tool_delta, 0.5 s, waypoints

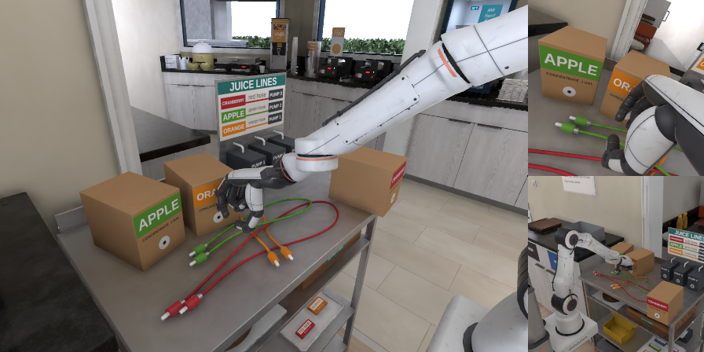R -75 434 620, -32 94 -10, -68 -15 72, 14, tips 24 41 155, 25 92 157, 8 61 105, -14 57 94, -30 55 85. Base. Camera 504, 1 44 90, 100 -2 0

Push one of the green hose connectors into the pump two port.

R539502554506509486499i500500500m500500500r500500500l500500499 B500500500
